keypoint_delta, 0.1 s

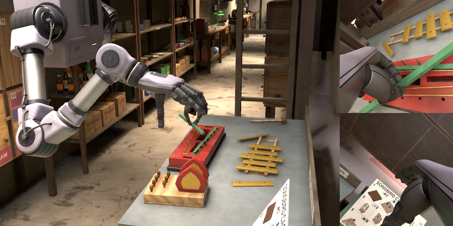R 22 289 939, 34 93 -10, 92 -35 -14, 96, tips 15 -12 123, 26 105 124, 5 106 125, -16 106 122, -40 102 103. L 93 585 1793, 0 100 0, -97 0 -24, 9, tips 15 -34 124, 21 -58 125, 5 -58 126, -12 -43 55, -28 -40 51. Base. Camera 728, -1 29 96, 100 3 0

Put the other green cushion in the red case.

R500500500 L496506484508500504492500493t502483494i499507497m500508496r500501501l500500500 B500500500
